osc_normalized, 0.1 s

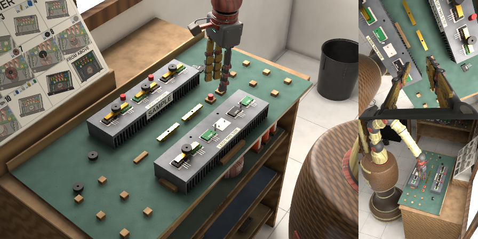R 245 -435 133, 6 1 -100, 16 -99 0, 44. Base. Camera 616 502 890, -20 -72 -67, -96 28 -2

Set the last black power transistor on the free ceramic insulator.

[-0.017, -0.138, -0.003, 0.001, 0.008, -0.167, 0.34, 0.000, 0.000, 0.000]
